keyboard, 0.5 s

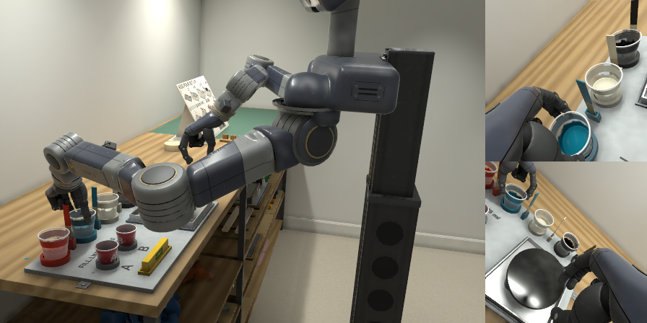R -111 366 1212, 0 100 0, -99 0 12, 33, tips 15 23 125, 24 71 126, 7 70 125, -10 40 66, -21 39 59. L -378 463 1026, 18 97 16, 66 0 -75, 53, tips 15 -13 124, 24 -81 126, 6 -81 125, -10 -40 63, -21 -40 57. Base. Camera 538, 1 29 96, 100 -4 0

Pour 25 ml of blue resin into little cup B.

L> d5 r30 s3 k3 e2 j2 x17 thumb -1 -1 0 index -1 2 -1 middle 0 3 0 ring 0 0 -4 little 0 0 -2
